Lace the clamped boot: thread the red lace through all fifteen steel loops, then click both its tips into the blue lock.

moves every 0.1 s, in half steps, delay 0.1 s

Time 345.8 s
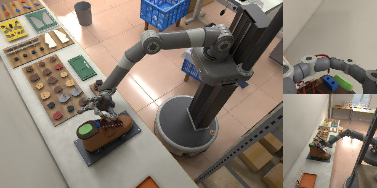C555 R465717367509453412416449518000t500488658i530612667m500508661r470604671e520678456

hold
R499500498
hold
hold
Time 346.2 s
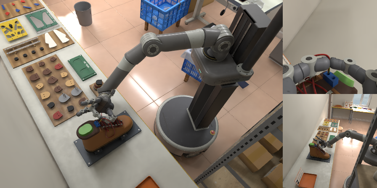C555 R463719365508453412415451519000t500488658i530612667m500508661r470604671e520680455

hold
Rt500504498i500501499m500493496r500502499
Rt500509495i500502499m500485491r500503499
R501502497t500514490i500499500m500477483r500501500
R500504493t500517488i500496503m500473480r500495503
R498506494497500499500i500494504r500493504
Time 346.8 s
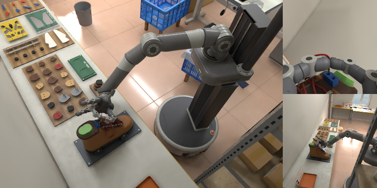C555 R463719365508454412415451519000t500489658i530613667m500508661r470607670e520680455

R497506495i500493505r500493504
R495506496500500500500t500518488i500496502m500473479r500494503
R496506498i500498501m500473480r500495502
R498504497t500515490m500476483r500497501
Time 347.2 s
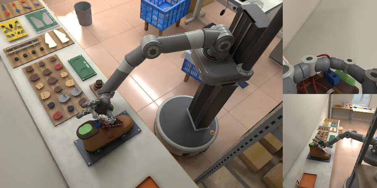C555 R462720364508453412415451519000t500489658i530606672m500507661r470599675e520683454

Rt500513492i500498501m500479486r500501499
Rt500511493i500499500m500482488r500505498
Rt500509495i500501499m500486491r500507497
Rt500506496m500489493r500508496
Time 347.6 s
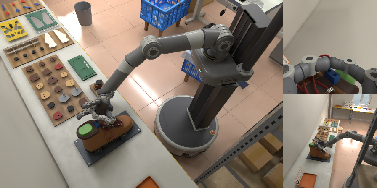C555 R462721364508453412415451519000t500489658i530604672m500508661r470597675e520684454

R496504498t500504498i500505497m500493496r500509495
R495506496i500507495r500510494
R495508496i500508495r500509494
R494510494i500507495r500507495
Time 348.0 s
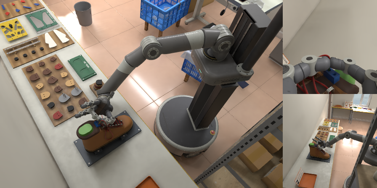C555 R462721363508453412415451519000t500489659i530607670m500508661r470607670e520685454

R493512493
R493512493i500503498r500503498
hold
hold
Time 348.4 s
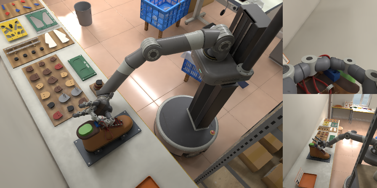C555 R461722363508453412415450519000t500489659i530615665m500508661r470615665e521687453

hold
R496506498
R499502498
R500500500
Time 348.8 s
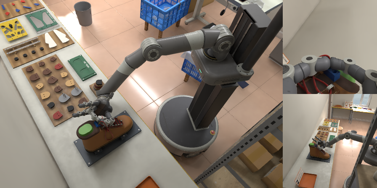C555 R461722363508453412415451519000t500489659i530617664m500508661r470617664e521687453

R501500502
hold
hold
Ri500500499m500493496r500500499
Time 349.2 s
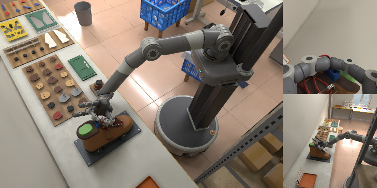C555 R461722363508453412415451519000t500489659i530617664m500508661r470617664e521686453

Rt500501498i500502498m500497497r500502498
Rt500495499i500506495m500504498r500506495
Rt500492500i500508494m500509499r500508494
R500498500t500492501i500506495m500510500r500506495
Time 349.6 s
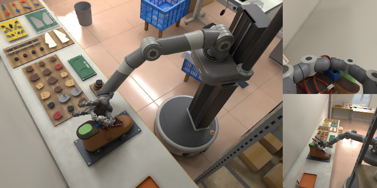C555 R461722363508453412415451519000t500488658i530618662m500508660r470618662e521686453

Rt500494500
Rm500503500
Ri500503497r500504496
Rr500505496
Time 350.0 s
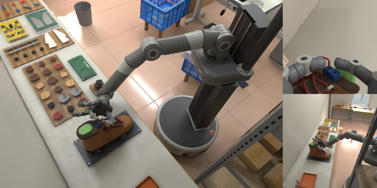C555 R461722363508453412415451519014t500481658i530621660m500518660r470621660e521686453

hold
Ri500505496r500503497
hold
R501500502i500502498
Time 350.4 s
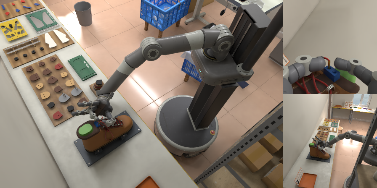C555 R461722363508453412415451519014t500480658i530624658m500518660r470625657e521686453

R503500512506504498500
R508498526512508497500
R513492542521512496500
R515490552529512497500
